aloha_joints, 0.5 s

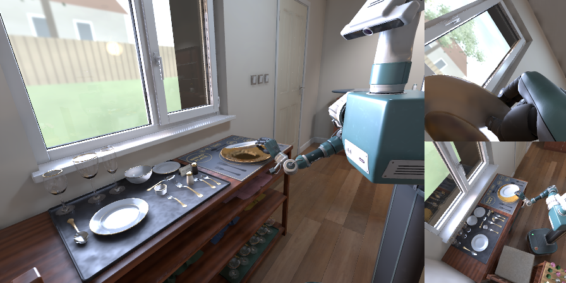R joints -43 49 6 109 -91 -76 122, 364 -513 853, 67 -73 -12, 19 1 98, 0, tips 16 41 123, 21 55 126, 5 54 125, -12 53 121, -28 54 109. Torso joints 604. Base. Camera 391 605 1245, 20 -93 -31, -98 -19 -7
[-0.754, 0.859, 0.101, 1.906, -1.582, -1.320, 2.126, 0.00, 0.016, 0.041, 0.123, 0.021, 0.055, 0.126, 0.005, 0.054, 0.125, -0.012, 0.053, 0.121, -0.028, 0.054, 0.109, 0.604, 0.000, 0.000, 0.000]

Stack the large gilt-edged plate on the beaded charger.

[-0.796, 0.837, 0.145, 2.013, -1.249, -1.186, 2.037, 0.00, 0.015, 0.069, 0.109, 0.019, 0.034, 0.117, 0.005, 0.053, 0.125, -0.012, 0.050, 0.119, -0.026, 0.050, 0.107, 0.603, 0.000, 0.000, 0.000]
